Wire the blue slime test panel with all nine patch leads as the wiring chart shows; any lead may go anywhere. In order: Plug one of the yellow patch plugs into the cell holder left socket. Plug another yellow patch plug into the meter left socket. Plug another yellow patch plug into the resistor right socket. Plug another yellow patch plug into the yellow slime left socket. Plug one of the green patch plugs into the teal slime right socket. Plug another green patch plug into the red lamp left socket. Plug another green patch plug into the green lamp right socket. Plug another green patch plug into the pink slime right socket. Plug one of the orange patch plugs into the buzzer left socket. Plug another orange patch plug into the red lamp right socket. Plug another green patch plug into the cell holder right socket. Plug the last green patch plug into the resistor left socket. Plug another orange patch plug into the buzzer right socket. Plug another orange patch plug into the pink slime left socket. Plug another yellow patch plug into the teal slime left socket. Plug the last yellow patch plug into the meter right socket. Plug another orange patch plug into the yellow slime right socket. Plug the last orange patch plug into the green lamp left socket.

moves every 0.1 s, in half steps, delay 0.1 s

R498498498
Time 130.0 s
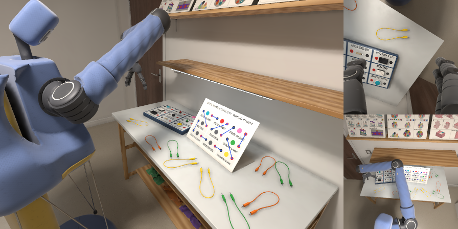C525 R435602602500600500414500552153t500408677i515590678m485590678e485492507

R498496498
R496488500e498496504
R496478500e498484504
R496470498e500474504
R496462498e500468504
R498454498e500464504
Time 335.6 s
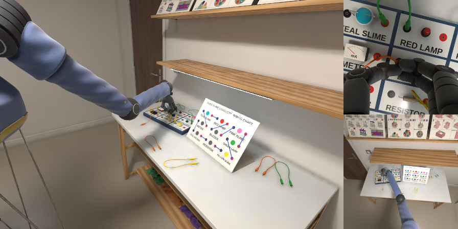C525 R500660602515596523582500443000t500491656i515506654m485507659e446595468

hold
R496512502t500500501i500500505m500501500
Rt500495502i500506506m500506501
R496510502t500489503i500513506m500512501
R496508502t500487503i500515506m500513501
R496502502t500487503i500517508
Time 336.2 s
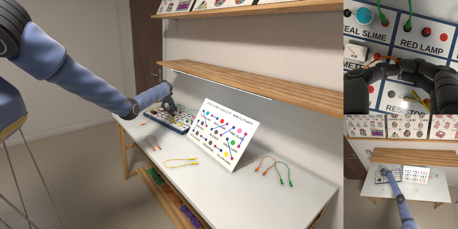C525 R499661603515596522582500443010t500483658i515514658m485516660e445595469

R500484502t500493501i500508503
R498468496498500500500t500498500i500502501
R493466495
R494478497498500500500
hold
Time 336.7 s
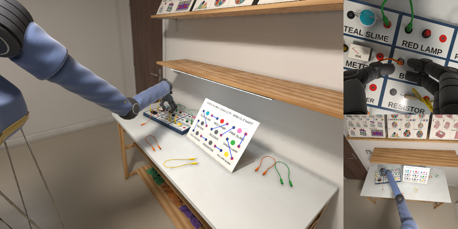C525 R499657603515597521582500443022t500477659i515521661m485520660e445594470

hold
hold
R498496498
R496494498
R496494502502500500500
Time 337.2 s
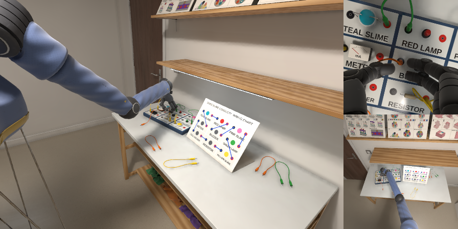C525 R499657603515597520582499443022t500477659i515521660m485520660e444594470

R497494504
R498496500502500500500
hold
hold
hold
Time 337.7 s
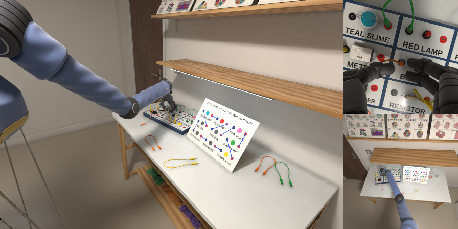C525 R499657604515597521582500443022t500477659i515521660m485520660e445594470

hold
Rt500506499i500495499m500496500
Rm500495500
Rt500506500i500495500
Ri500495500m500495500
Rt500503500i500495500m500495500
Rt500503500i500495500m500495500
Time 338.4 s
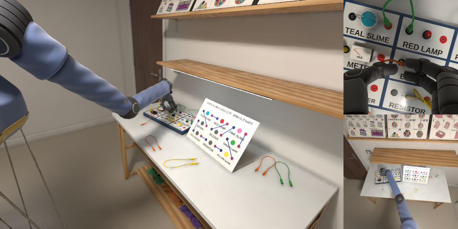C525 R499657604515597521582500443009t500483659i515515660m485515660e445594470

Rt500504500i500495500m500495500
Rt500504500i500495500m500495500
Rt500504500i500495500m500495500
Rt500499500i500499500m500500499
Rt500501498i500498498m500500499
